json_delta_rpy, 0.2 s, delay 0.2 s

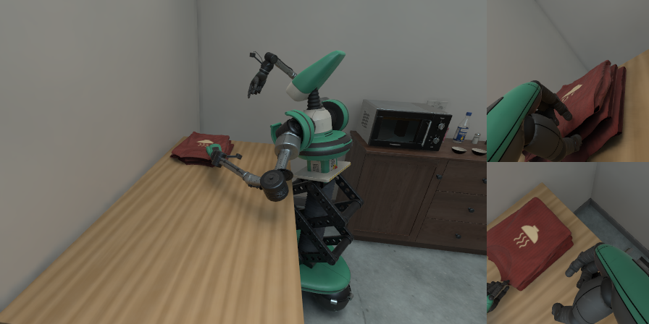R 462 36 1166, -22 64 -73, 76 -36 -54, 27, tips 15 18 124, 15 76 125, 6 43 74, -10 40 66, -21 39 59. L 460 310 857, 54 -37 -76, -63 42 -65, 13, tips 15 -27 125, 15 -66 126, 6 -43 74, -10 -40 66, -21 -39 60. Base. Camera -498 1199 1434, 59 -69 -42, -75 -66 4

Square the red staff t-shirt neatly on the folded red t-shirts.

{"left": {"position": {"x": 3.8, "y": -3.0, "z": 0.1}, "rotation": {"roll": -0.2, "pitch": -0.3, "yaw": 0.0}, "grip": 0.12}}
